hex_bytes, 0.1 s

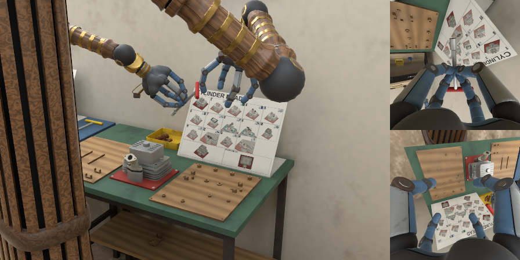R 99 448 1485, -31 95 9, -12 -13 98, 124, tips 0 -72 179, 71 0 178, 0 72 178, -71 0 179. L -49 541 1705, 75 65 13, -43 32 84, 4, tips 0 11 175, 13 -3 176, 2 -13 176, -12 3 176. Base. Camera 807, 0 36 93, 100 0 0

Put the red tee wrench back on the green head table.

80B7F17FA8008008005E38008008008008008008008008008008008008057F27F3800800800FFF800800800800800800800800800800800800800800800
